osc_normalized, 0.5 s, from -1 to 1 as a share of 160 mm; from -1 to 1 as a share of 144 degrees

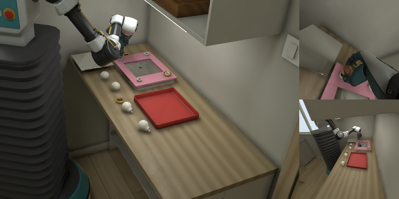R 433 -355 83, 0 0 -100, 86 50 0, 34, tips 15 22 124, 23 71 125, 7 71 125, -10 41 57, -22 41 52. Base. Camera -1415 -756 1033, 83 10 -55, 16 -99 6

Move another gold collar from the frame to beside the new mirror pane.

[0.468, 0.274, -0.223, 0.000, 0.000, 0.000, 0.59, 0.000, 0.000, 0.000, 0.000, 0.000, 0.000, 0.000, 0.000, 0.000, 0.000, 0.007, -0.003, -0.003, 0.008, -0.007, 0.000, 0.000, 0.000]
